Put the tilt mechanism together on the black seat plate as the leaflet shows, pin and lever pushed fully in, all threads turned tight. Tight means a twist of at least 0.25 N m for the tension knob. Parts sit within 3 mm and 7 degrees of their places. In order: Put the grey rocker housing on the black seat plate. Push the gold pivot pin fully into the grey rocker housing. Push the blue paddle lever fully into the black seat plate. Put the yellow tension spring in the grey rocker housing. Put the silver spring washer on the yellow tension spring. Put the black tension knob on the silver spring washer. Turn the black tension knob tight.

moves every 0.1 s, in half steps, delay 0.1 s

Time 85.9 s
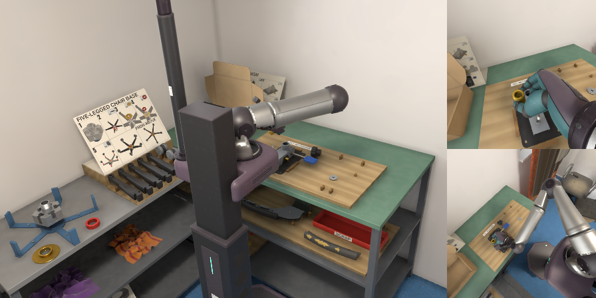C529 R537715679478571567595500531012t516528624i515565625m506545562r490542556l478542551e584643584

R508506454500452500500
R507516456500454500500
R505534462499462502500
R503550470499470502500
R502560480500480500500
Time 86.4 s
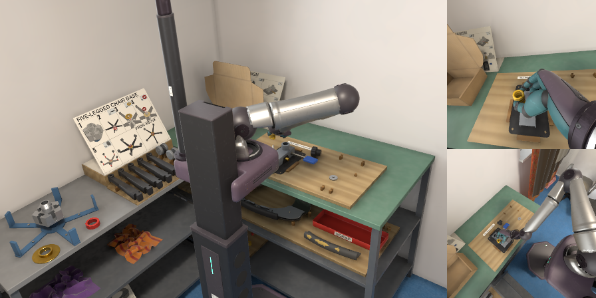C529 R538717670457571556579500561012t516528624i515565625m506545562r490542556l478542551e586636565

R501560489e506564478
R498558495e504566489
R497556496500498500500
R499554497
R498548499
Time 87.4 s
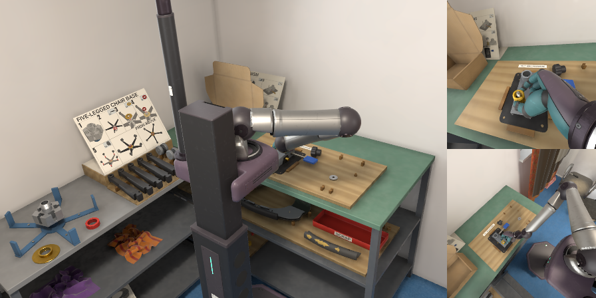C529 R538736667452571552573500568012t515528624i515565625m506545562r490542556l478542551e587654560

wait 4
R498498499
hold
hold
R498500499
R498506499502500497500
R498510499
R498514499502500497500
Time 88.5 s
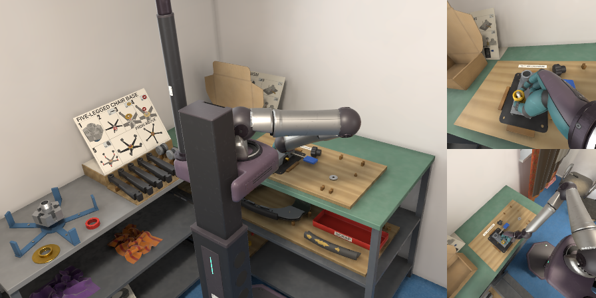C529 R538737668453571552573499568012t515528624i515565625m506545562r490542556l478542551e587655561

R498514499
R498514499
R498514499
R498512499
hold
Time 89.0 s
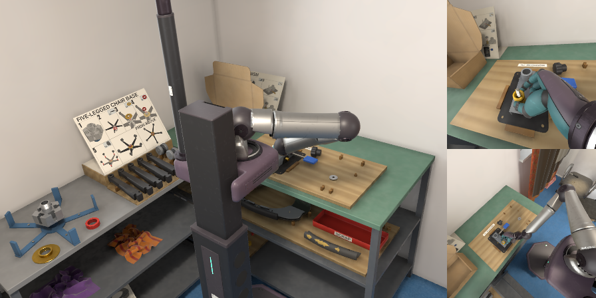C529 R537740668453571552573498568012t515528624i515565625m506545562r490542556l478542551e587658560

hold
R498498499
hold
hold
hold
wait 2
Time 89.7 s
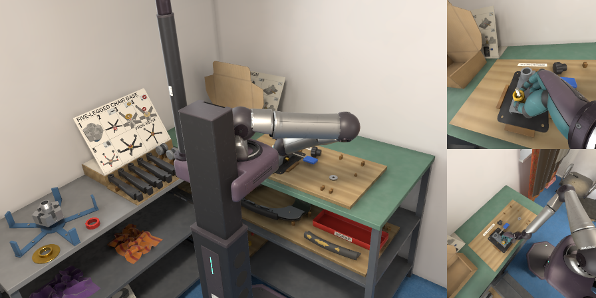C529 R537740668453571552573498568012t515528624i515565625m506545562r490542556l478542551e587659560

Rt503519494i503483494
Rt502512498i502491499m500500501
Rt501496502i499512503m500498503r500500502l500499501
Rt500472502i499532501m500498507r500497503
Rt499463500i500532499m500499508r500499505l501498505
Rt500469498i501526496m500500507r500499507l501498507
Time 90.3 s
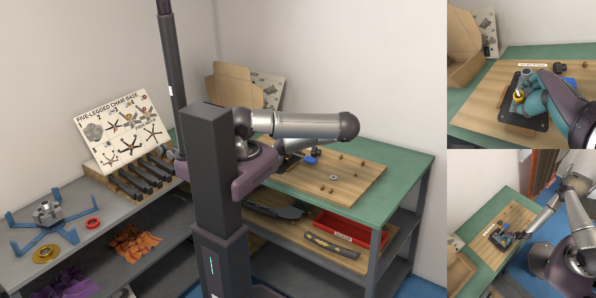C529 R537740668453571552573498568038t516512627i514588628m506543568r490541558l478541552e587659560

Rt500483497m500501505r500500506
Rt500493498i500506498r500500504l500499504
Rr500500502
Rl500500501
Rt500504501i500496501
R508486491t500515501i500483499
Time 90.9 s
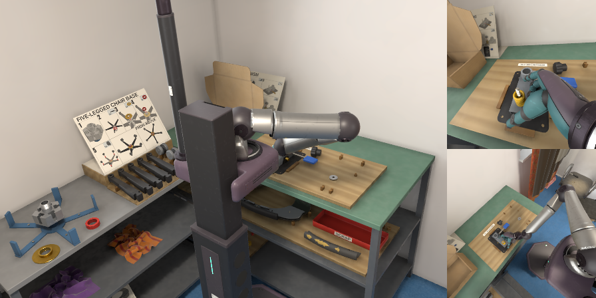C529 R537740668453571552573498568072t515488623i515606624m506544574r490540566l478539560e587659560

R520466477501498498500t500515500i500483497
R547462462496490491500t500512496i500486490
R571474451493476480500t500509491i501488484
R595496446489464471500t500511484i499496493
R607514441486456464500t500507489i500497493
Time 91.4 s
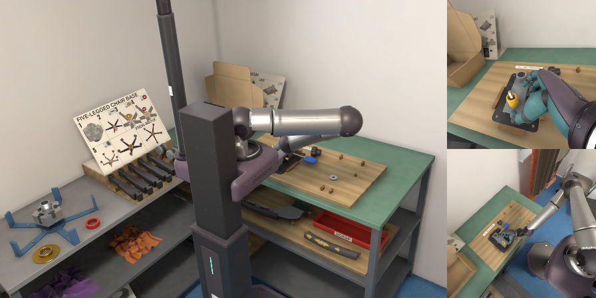C529 R543736663454574549570496571040t516507620i516581614m506544574r490540566l478539560e587650555

R611522441483452461500t500504492i500498497
R612526439482450458500t499502500i500497499l501500499
R614528440482450458500t500500499i500499499l501500500
R614528440484448459500t500503499i500497499r500500499l500500499
R614528440484450459500t501508498i501493497m500500497r500500497l500500498
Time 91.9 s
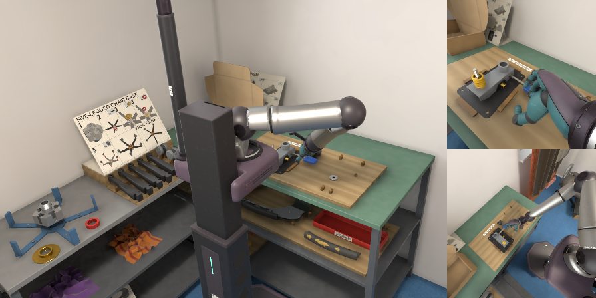C529 R566740651464590526541490591030t515516609i516577609m506544574r490540566l479539559e585640546

R612528439485450457500t500500499i500501500m499500500r500499500l500501500
R610528440485450457500t500498499m500500501r500500501l500500501
R607528441484450459500
R596526448486456464500
R577520456487464470500
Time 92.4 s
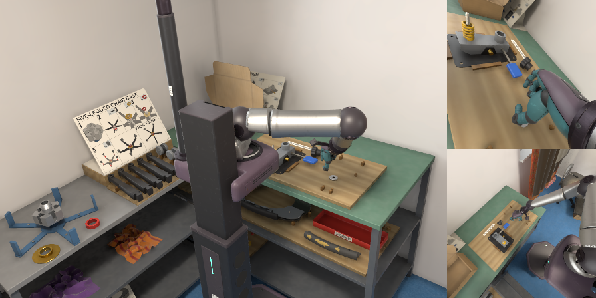C529 R590747638486599507503494600028t516517607i516577608m506544574r490540566l478539559e584645538

R551514471491476479500
hold
hold
R501500498
hold
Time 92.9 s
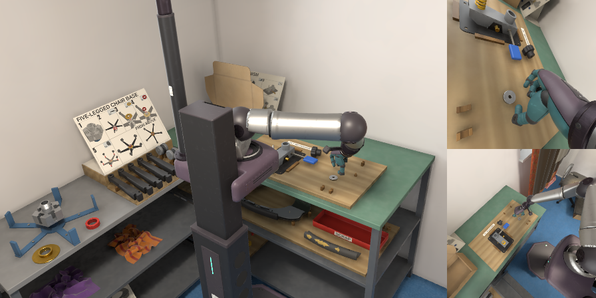C529 R602750632500600500486500599029t516517607i516577608m506544574r490540566l478539560e584648537

R498498499
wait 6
R497500501
hold
hold
R497498501
hold
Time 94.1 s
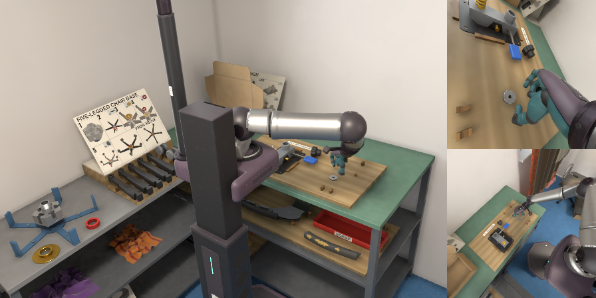C529 R602750632500600500486500599029t516517607i516577608m506544574r490540566l478539560e584648537

hold
R494512499
R489528499
R484540496
R483544497
R484542496
R486538497
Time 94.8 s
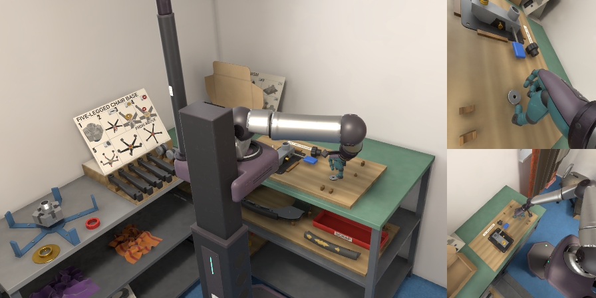C529 R600755631500600500486500599029t516517607i516577608m506544574r490540566l478539560e584651538

R489526499
hold
hold
hold
hold
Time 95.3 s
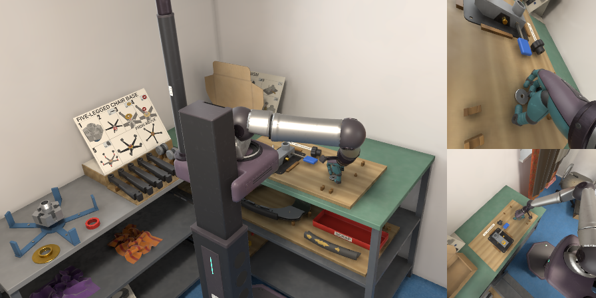C529 R598760631500600500486500599029t516517607i516577607m506544574r490540566l478539560e584654539

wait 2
Rt501512500i501489501
hold
Ri501489500
Rt500497499i500500499
Rt500499498i500498498m500500497r500500498l501501498
Rt500502498i501496498r500500497
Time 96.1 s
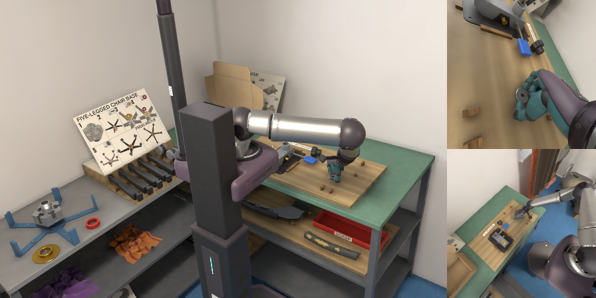C529 R598760632500600500486500599018t516524607i517570608m506544574r490540566l478539560e584654539

Rm500500497r500500497l501500497
Rt501506499i501494499m500500497r500500497l500500498
Rm500500497r500500497l500500498
Rt501506499m500500497r500500497l500500498
Rm500500497r500500497l501501498
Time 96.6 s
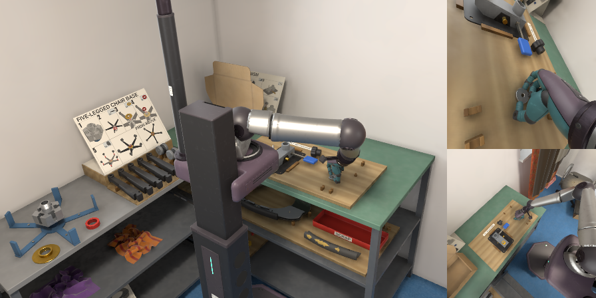C529 R598760631500600500486500599018t516524606i517569607m506544569r490540561l479540556e584654539

Ri501494499m500500497l501501498
R498496499t501506498m500500497r500501497l500501498
R496478500
R488456505m500501498l500500498
R463442521
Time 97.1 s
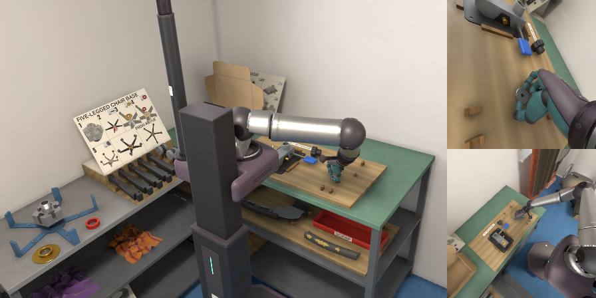C529 R598760631500600500486500599017t517524606i517569608m506544565r490541557l479541553e584654539

R434440539m500501498r499501499l500501499
R408446554
R397448561
R391450563r500502499
R390450564
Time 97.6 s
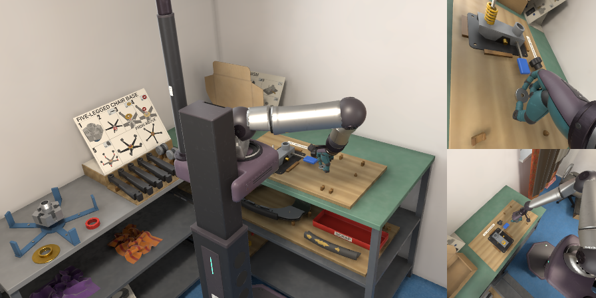C529 R586749639500600500486500599018t517524606i517569608m506545562r490542556l478542551e585637548

R390452564
R391452563
R391452563
R391450563
R391450563
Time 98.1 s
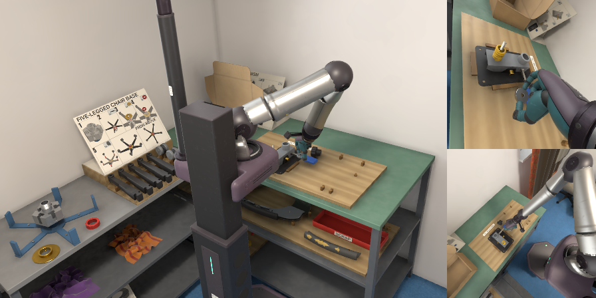C529 R564739652500600500486500599018t517524606i518569608m506545562r490543556l478542551e580616574

R391452563
R395454560
R404460556
R429482540
R457504524
